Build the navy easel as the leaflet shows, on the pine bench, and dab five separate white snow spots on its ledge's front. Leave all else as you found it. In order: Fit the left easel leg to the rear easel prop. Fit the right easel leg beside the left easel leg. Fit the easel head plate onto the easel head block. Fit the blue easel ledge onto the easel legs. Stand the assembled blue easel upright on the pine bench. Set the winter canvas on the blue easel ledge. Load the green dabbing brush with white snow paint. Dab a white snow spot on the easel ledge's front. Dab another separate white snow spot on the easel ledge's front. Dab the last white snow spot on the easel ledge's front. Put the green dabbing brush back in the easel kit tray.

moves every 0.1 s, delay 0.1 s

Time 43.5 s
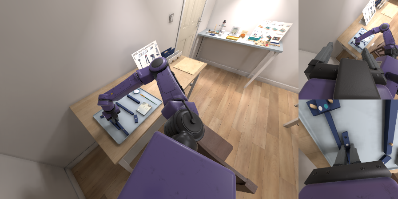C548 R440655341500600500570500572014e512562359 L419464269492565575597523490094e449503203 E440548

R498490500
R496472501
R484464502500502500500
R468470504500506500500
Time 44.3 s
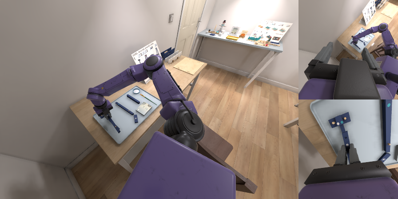C548 R424646344501600499576500565014e499560355 L419463269492565575597523490094e449503203 E440548

R482504502
hold
hold
R500500500
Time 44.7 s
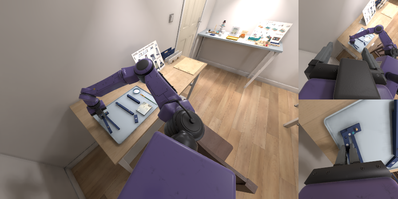C548 R418647344500600500579500562014e495561354 L419463269492565575597523490094e449503203 E440548

hold
R499503500
R499507500501500500500
R499511499501499500500
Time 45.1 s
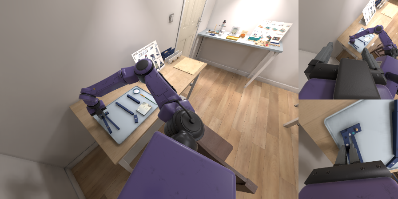C548 R418648344500600500579500562014e495562353 L419464269492565575597523490094e449503203 E440548

R499513500
R499515500
R499517500
R500518500
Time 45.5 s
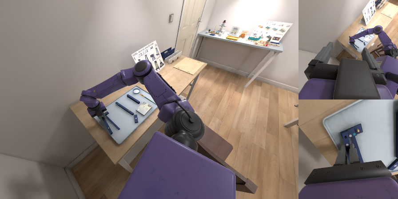C548 R417652344500600501578500562014e493564353 L419464269492565575597523490094e449503203 E440548

R501520500
R500516500
R501514500
R501511500
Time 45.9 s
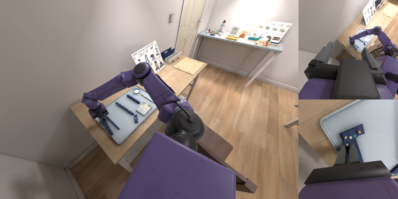C548 R416655345499600501578500562014e492565353 L419463269492565575597524490094e449503203 E440548

R501506500
R501500500
R501495500
R501493500
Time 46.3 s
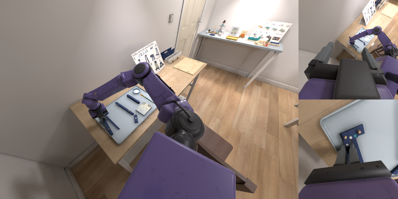C548 R417655345499600501578500563014e493565353 L419463269492565575597523490094e449503203 E440548

hold
R500494499
hold
hold
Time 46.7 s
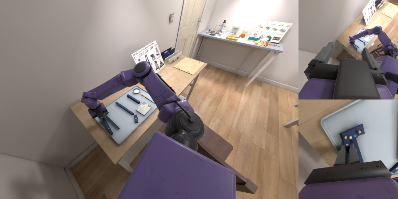C548 R417654344500600501578500562014e493564353 L419464269492565575597523490094e449503203 E440548

hold
hold
R500504500
R500507500
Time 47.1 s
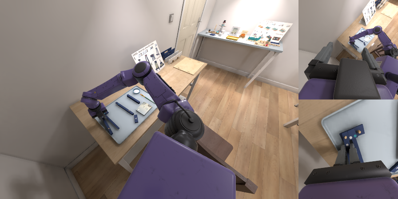C549 R417653344500600501578500563014e493564353 L419464269492565575597523490094e449503203 E440548

R500507500
R500505500500500500510
R500502500500500500509
hold
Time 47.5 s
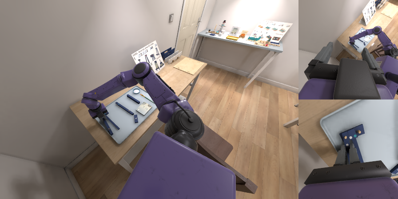C548 R417655344500600501578500563023e493565353 L419464269492565575597523490094e449503203 E440548

hold
R501497500
R501483501
R504468505
R512467517500497500500
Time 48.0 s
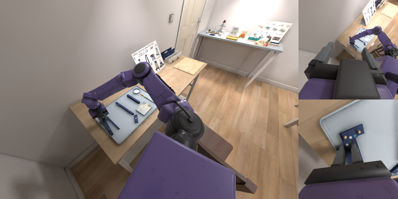C548 R418653344500600501578500563023e494563353 L419464269492565575597523490094e449503203 E440548

R522476530500493500512
R530488541500490500500
R534494547499488500500
R536498550499488500500
